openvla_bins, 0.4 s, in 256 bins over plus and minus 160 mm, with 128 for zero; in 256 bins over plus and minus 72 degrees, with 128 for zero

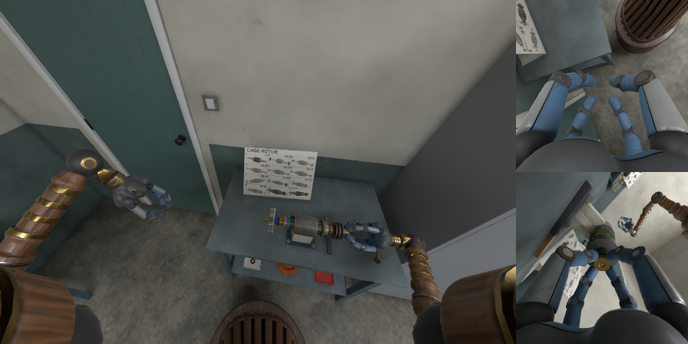R 427 286 812, -98 -13 12, 0 -68 -74, 29, tips 0 -23 179, 24 1 178, -1 25 180, -25 0 179. L -396 149 701, 42 63 65, 25 61 -75, 42, tips 0 31 179, 31 0 179, 0 -31 179, -31 0 179. Base. Head 0 46. Camera 896, 0 -69 -72

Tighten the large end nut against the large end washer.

128 128 128 102 125 131 14 128 139 122 113 127 120 128 113 119 143 128 119 128 128 128 128 128 128 56 128 128 128 128 128 128 128 128 128 128 128 128 128 128 128 128 128
